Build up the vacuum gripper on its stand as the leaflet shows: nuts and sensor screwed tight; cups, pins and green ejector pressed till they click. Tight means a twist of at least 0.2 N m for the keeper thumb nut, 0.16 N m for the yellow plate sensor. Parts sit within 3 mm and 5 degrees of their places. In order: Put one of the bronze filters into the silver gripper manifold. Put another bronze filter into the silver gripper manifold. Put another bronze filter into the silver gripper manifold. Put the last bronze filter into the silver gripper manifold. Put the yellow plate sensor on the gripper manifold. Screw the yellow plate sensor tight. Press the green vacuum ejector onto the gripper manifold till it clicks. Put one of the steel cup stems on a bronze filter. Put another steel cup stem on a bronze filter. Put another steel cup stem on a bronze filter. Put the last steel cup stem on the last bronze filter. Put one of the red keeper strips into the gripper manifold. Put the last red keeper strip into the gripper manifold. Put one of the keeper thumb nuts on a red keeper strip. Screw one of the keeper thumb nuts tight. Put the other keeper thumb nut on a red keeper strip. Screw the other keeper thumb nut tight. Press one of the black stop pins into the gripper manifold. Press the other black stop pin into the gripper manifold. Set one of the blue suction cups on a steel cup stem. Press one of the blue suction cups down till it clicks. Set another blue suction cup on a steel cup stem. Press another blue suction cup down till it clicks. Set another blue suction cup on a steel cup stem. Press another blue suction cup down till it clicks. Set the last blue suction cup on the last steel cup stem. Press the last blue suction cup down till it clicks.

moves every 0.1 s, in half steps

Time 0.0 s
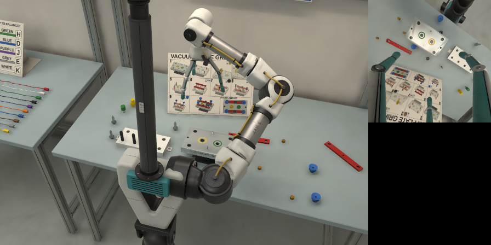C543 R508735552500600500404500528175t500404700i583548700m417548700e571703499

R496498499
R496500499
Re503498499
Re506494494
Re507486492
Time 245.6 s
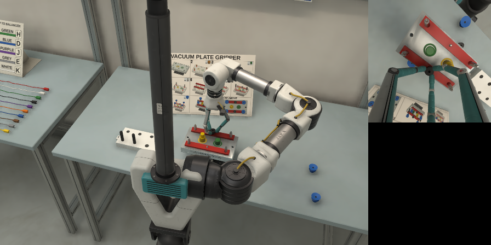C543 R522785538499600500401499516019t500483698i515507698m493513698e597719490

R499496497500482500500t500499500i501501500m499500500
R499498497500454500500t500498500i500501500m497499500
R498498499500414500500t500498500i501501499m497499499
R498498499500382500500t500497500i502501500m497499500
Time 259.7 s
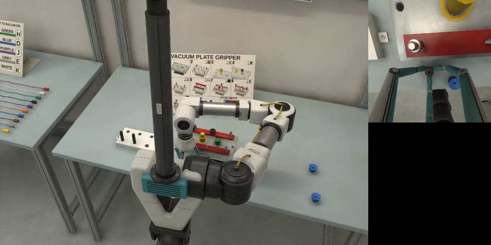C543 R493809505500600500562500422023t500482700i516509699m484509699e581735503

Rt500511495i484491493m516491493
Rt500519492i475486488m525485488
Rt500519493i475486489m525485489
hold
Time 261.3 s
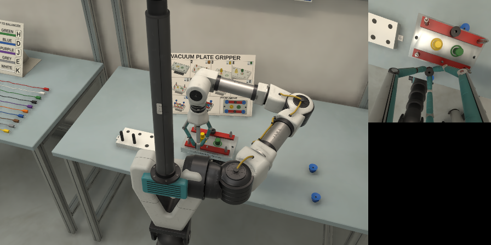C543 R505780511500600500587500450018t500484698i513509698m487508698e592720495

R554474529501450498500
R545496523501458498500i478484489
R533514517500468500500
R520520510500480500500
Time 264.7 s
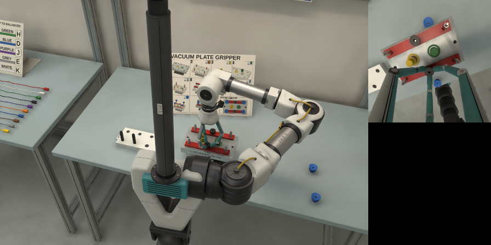C543 R515784516500600500522500402018t500484698i513508698m487508698e599722489

R497500501501658498500
R497500501501658498500
R497500501501658498500
R497500501500658500500
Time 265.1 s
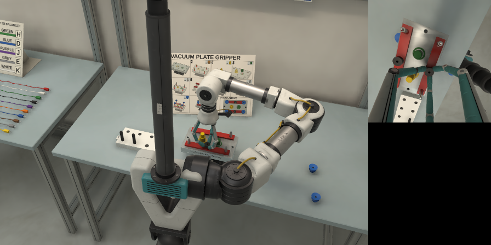C543 R515784516500600500443500418018t500484698i513508698m487508698e599721489

R499498502500658500500e504488493
R499498502500656500500
R499498502501642498500
R499500502501622498500
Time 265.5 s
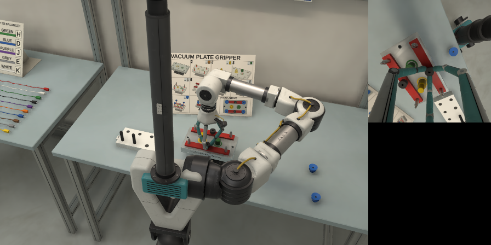C543 R515784516500600500401500485018t500484698i513508698m487508698e599719488

R500500500500584500500
hold
R500498500
hold
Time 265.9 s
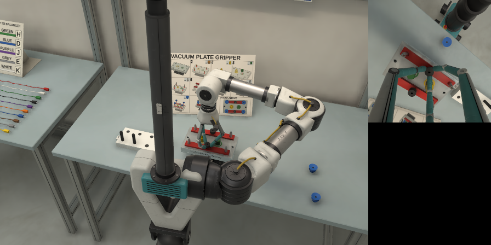C543 R515784516500600500402500520018t500484698i513508698m487508698e599718488

Rm521481488
hold
Rt500513496i482489493m516485492
R500498500501504498500t500505499i494496498m506495498
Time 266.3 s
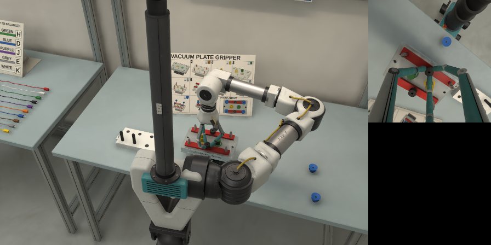C543 R515784516499600500402500521019t500483698i514508698m487508698e599718488

R500498500501500498500t500499500i501500500m500501500
R500500500501474498500t500499500i501501500m499501500
R500500500500440500500t500498500i500501500m498500500
R498500499500402500500t500498500i501500500m498500500e506504495
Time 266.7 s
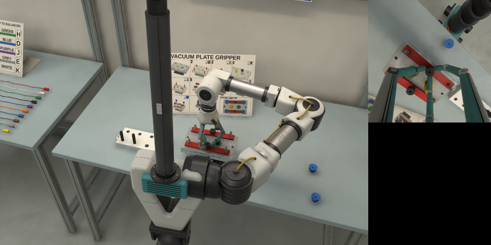C543 R515784516500600500400500505024t500481698i516510699m485509698e599719488

R499498497500374500500t500497500i502500500m497501500
R499498497500356500500t500499500i501500499m498501500
R497496497500348500500t500499500i501501499m498501500
R496498499500346500500t500498501i502502501m497501501
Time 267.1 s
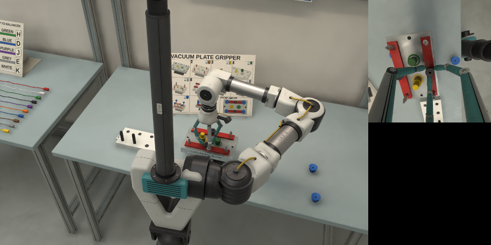C543 R515784516500600500423500436028t500479698i518510698m482510698e599720488

R496498499500344500500i503502501m497501501
R498498499500344500500t500498501m497501501
R498498499502344501500t500498500e503510497
R498496499502344501500m499501500
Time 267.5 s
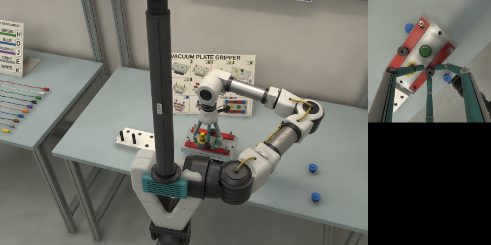C543 R515784516500600500485500401034t500476699i520512699m479511699e599722489

R497496497502344501500
R497496497500344500500
R497498497500344500500e503510497
R498498499500344500500
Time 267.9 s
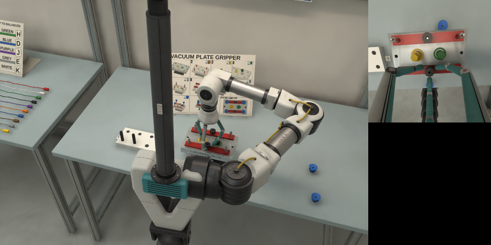C543 R515784516500600500570500429035t500476699i521512699m479512699e599723489

R498498499500344500500
R496498499500344500500
R496498499500344500500
R496498499500344500500e503506497
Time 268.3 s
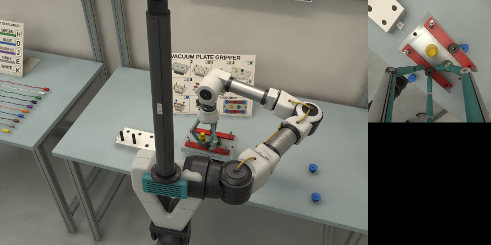C543 R515784516500600499600500504035t500476699i521512699m479512699e598725490

R498498499500344500500
R499498497500344500500
R499498497500344500500
R498498499500344500500
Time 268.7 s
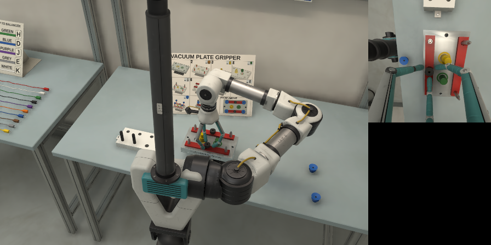C543 R516784516500600500565500576035t500476699i521512699m479512699e598726490

R496498499500344500500
R496498499500344500500
R496496499500344500500e506502495
R499496497500344500500
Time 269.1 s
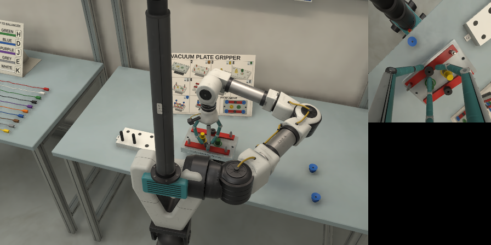C543 R515784517500600500487500599035t500476699i521512699m479512699e598728490

R499498497500346500500t500502500i499499500m502499500
R499498497500360500500t500508500i494496500m507496500
R496498499500380500500t500501500i498499500m502499500
R496498499500420500500t500508498i489494497m511494497
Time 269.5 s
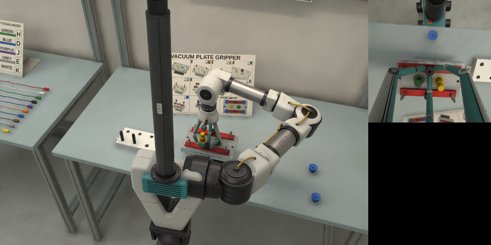C543 R515784516500600500424500565027t500480699i517510699m483510699e598728490

R496498499500462500500t500504500i501500500m503498500
R498498499500516500500t500503501i502501501m502499501
R499498497500560500500t500504499i492495498m507497498
R496498499500600500500t500511495i483490494m516491493
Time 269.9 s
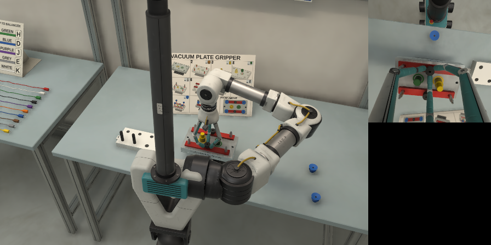C543 R516784516500600500429500570021t500483699i516509699m487508699e598728490

R496498499500628500500i484491494e504490495
R496498499500644500500t500513495i482491493m516490493
R497498497500652500500
R497498497500654500500t500514495i482491493m517491493
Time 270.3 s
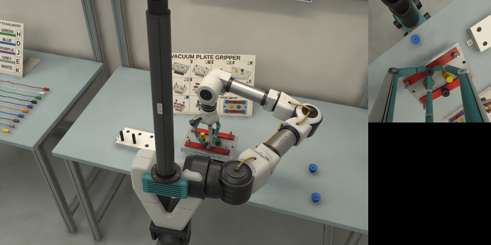C543 R516784516500600500496500600019t500483698i515508698m487507698e598727490

R496496499500656500500t500516495i479489492m520490492
R496496499500656500500t500518494i477487490m523488490
R496496501500656500500i476486490m524487489e504488495
R496496501501656498500
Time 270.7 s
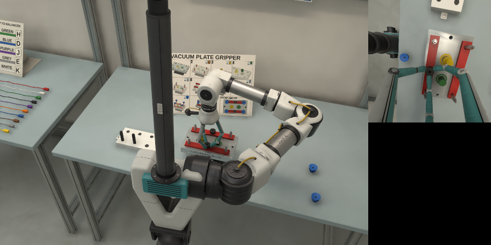C543 R516784516500600500571501571019t500484698i514508698m487506698e598727489

R496496501501656498500
R496498501500656500500
R497496501500656500500
R497496501500658500500i477485490m526488489
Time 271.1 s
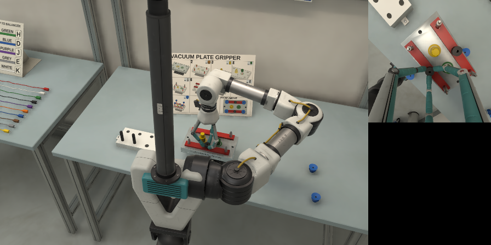C543 R515784516500600499600500506018t500484698i514509698m487506698e598725489

R497496501501658498500e506486494
R497496501501658498500
R499496502501656498500
R499498502502656501500
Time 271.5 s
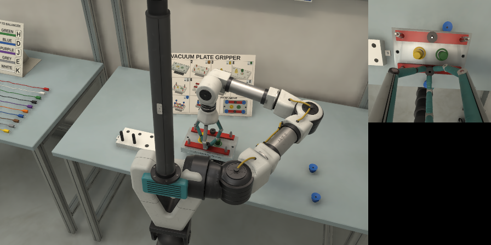C543 R515784516500600499564500423018t500484698i514509698m487506698e598723489

R499498502502656501500
R500496500501656498500
R500496500501656498500e506486494
R500496500501656498500
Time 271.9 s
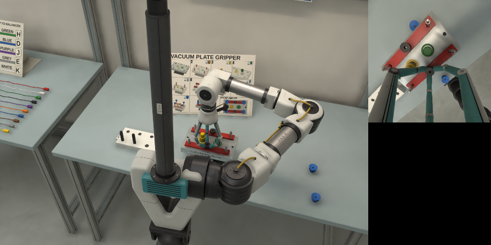C543 R515784516500600500497500400018t500484698i514509698m487507698e598722489

R500496500500656500500
R500498500500656500500
R501498498500656500500
R501498498500656500500e504486493
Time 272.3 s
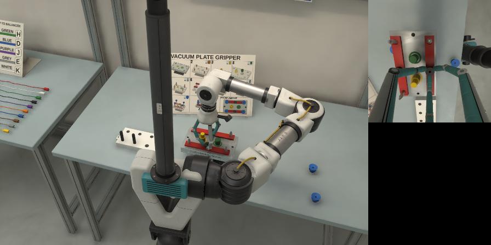C543 R515784517500600500418500443018t500484698i514509699m487507698e599720489

R501496498501654498500i477484489m526488488
R499496497500642500500
R499496497500622500500
R499496497500584500500
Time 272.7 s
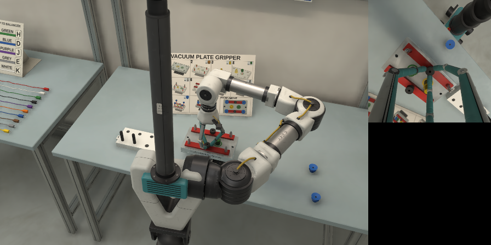C543 R515784517500600500401500513018t500484698i515508699m488507698e599718488

Rt500514495i479487491m521489491
Rt500512496i482489493m518491492
Rt500514496i479488492m520489491
Rt500511497i483490494m516491493
